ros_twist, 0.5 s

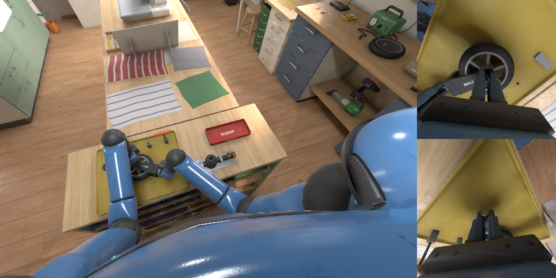R 436 82 36, 20 32 -92, -86 51 -1, 13. L 507 203 76, 0 0 -100, 89 45 0, 11. Base. Camera 95 -21 840, 49 -16 -86, -31 -95 0

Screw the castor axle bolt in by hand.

right_twist: {linear: {x: 0.000, y: 0.000, z: 0.000}, angular: {x: 0.00, y: 0.00, z: 0.00}}
right_gripper: {position: 0.000}
left_twist: {linear: {x: 0.000, y: -0.001, z: 0.000}, angular: {x: 0.00, y: 0.00, z: -2.08}}
left_gripper: {position: 0.000}
cmd_vel: {linear: {x: 0.000, y: 0.000}, angular: {z: 0.000}}
